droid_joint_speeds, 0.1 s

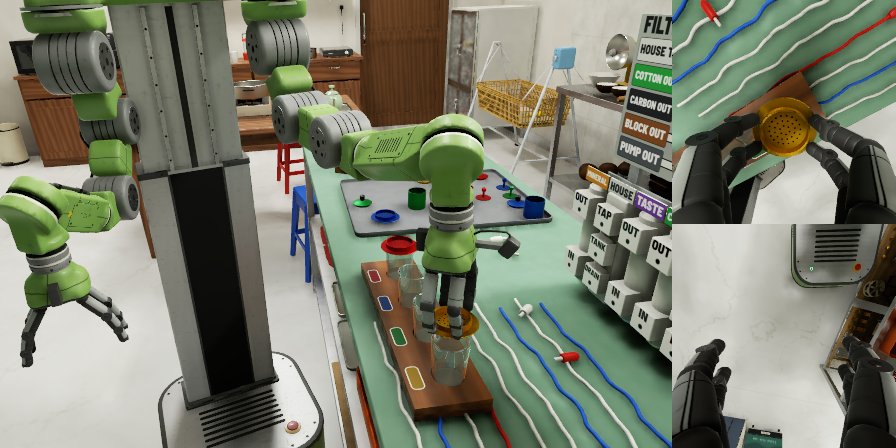R joints 18 -36 58 94 69 -158 -39, 356 -287 58, 0 0 -100, 0 100 0, 126, tips 18 -74 147, 18 74 147, -18 74 147, -18 -74 147. L joints 5 37 38 32 131 131 -102, 666 257 139, 4 3 -100, 66 -75 0, 54, tips 19 35 146, 18 -35 146, -18 -34 146, -18 35 146. Torso joints 698. Base. Camera 1167 -124 579, -84 34 -42, 39 92 -4

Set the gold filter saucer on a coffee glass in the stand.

[-0.01, 0.03, -0.01, -0.04, 0.00, 0.00, 0.01, 0.00, 0.000, 0.000, 0.000, 0.000, 0.000, 0.000, 0.000, 0.000, 0.000, 0.000, 0.000, 0.000, 0.00, 0.05, -0.06, -0.02, 0.02, -0.04, 0.03, 0.69, 0.000, 0.000, 0.000, 0.000, 0.000, 0.000, 0.000, 0.000, 0.000, 0.000, 0.000, 0.000, 0.000, 0.000, 0.000, 0.00]
